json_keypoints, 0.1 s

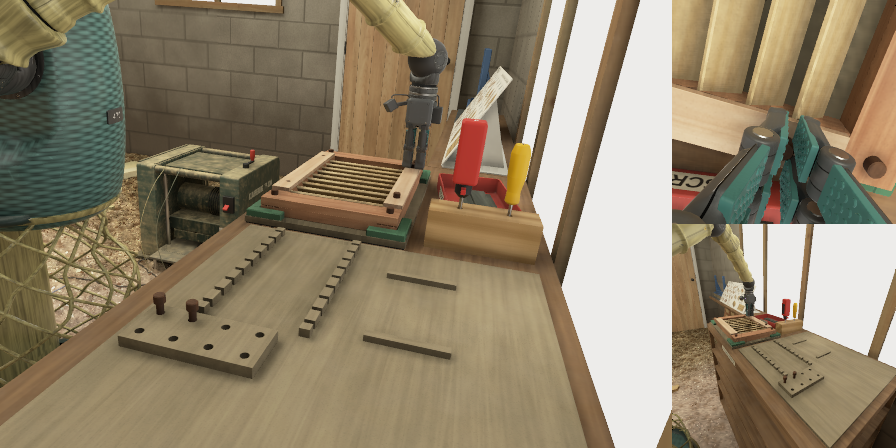R 834 169 75, 0 1 -100, 21 98 1, 8. Base. Camera 693 -976 344, -3 93 -36, 100 6 7
{"arm": {"points": [834.1, 168.5, 195.5, 831.2, 155.8, 75.4, 837.0, 182.8, 75.6]}, "base": [0.0, 0.0, 0.000]}

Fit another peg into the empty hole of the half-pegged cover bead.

{"arm": {"points": [834.9, 169.5, 196.2, 829.7, 147.9, 76.3, 838.9, 190.7, 76.1]}, "base": [-0.2, 0.0, 0.000]}
